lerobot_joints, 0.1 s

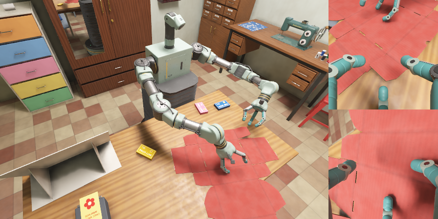R joints 85 16 -86 50 -107 60 -24, 758 -62 35, 46 39 -80, -60 -52 -61, 91, tips 0 -58 147, 51 28 147, -33 30 147. L joints 66 41 -51 73 -98 81 -133, 643 183 86, 27 -75 -60, -71 -57 40, 66, tips 0 41 146, 36 -21 146, -36 -20 146. Torso joints 223. Base. Camera 942 -610 876, -59 37 -71, 53 85 1
{"right_j1.pos": 84.6, "right_j2.pos": 15.8, "right_j3.pos": -85.9, "right_j4.pos": 50.0, "right_j5.pos": -106.8, "right_j6.pos": 60.0, "right_j7.pos": -24.4, "right_grip.pos": 64, "right_thumb_x.pos": 0.0, "right_thumb_y.pos": -57.6, "right_thumb_z.pos": 146.9, "right_index_x.pos": 50.9, "right_index_y.pos": 28.5, "right_index_z.pos": 146.8, "right_middle_x.pos": -32.6, "right_middle_y.pos": 29.9, "right_middle_z.pos": 146.6, "left_j1.pos": 66.4, "left_j2.pos": 41.1, "left_j3.pos": -51.2, "left_j4.pos": 73.4, "left_j5.pos": -98.5, "left_j6.pos": 81.4, "left_j7.pos": -132.9, "left_grip.pos": 47, "left_thumb_x.pos": 0.0, "left_thumb_y.pos": 40.8, "left_thumb_z.pos": 146.5, "left_index_x.pos": 35.7, "left_index_y.pos": -20.7, "left_index_z.pos": 146.1, "left_middle_x.pos": -35.8, "left_middle_y.pos": -20.5, "left_middle_z.pos": 146.2, "t1.pos": 222.7, "forward.pos": 0.0, "left.pos": 0.0, "turn_left.pos": 0.0}

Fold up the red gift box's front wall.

{"right_j1.pos": 87.1, "right_j2.pos": 16.1, "right_j3.pos": -87.1, "right_j4.pos": 51.5, "right_j5.pos": -106.1, "right_j6.pos": 63.9, "right_j7.pos": -27.4, "right_grip.pos": 100, "right_thumb_x.pos": 0.0, "right_thumb_y.pos": -80.6, "right_thumb_z.pos": 146.9, "right_index_x.pos": 86.9, "right_index_y.pos": 51.5, "right_index_z.pos": 136.8, "right_middle_x.pos": -82.6, "right_middle_y.pos": 65.9, "right_middle_z.pos": 132.6, "left_j1.pos": 63.3, "left_j2.pos": 47.8, "left_j3.pos": -50.6, "left_j4.pos": 87.4, "left_j5.pos": -96.6, "left_j6.pos": 82.8, "left_j7.pos": -130.8, "left_grip.pos": 47, "left_thumb_x.pos": 0.0, "left_thumb_y.pos": 40.6, "left_thumb_z.pos": 146.4, "left_index_x.pos": 35.9, "left_index_y.pos": -20.8, "left_index_z.pos": 146.1, "left_middle_x.pos": -36.1, "left_middle_y.pos": -20.5, "left_middle_z.pos": 146.2, "t1.pos": 222.6, "forward.pos": -0.2, "left.pos": -0.1, "turn_left.pos": 0.0}
